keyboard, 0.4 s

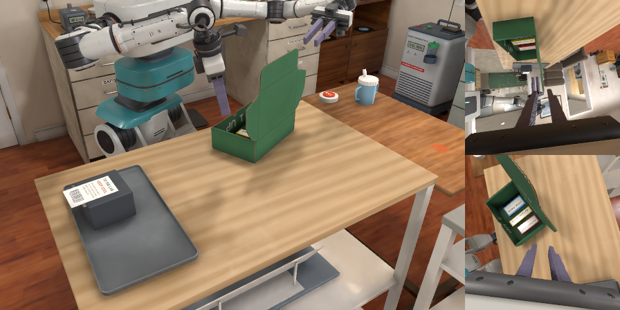R -29 493 1013, 18 97 14, 16 11 -98, 30. L 244 403 1295, -56 28 -78, 82 3 -57, 26. Base. Camera 695, -1 54 84, 100 1 0

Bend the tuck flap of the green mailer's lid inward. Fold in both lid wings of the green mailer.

R> d38 r25 s14 i1 q29 l7 L> a19 f10 s28 k1 l1 z4
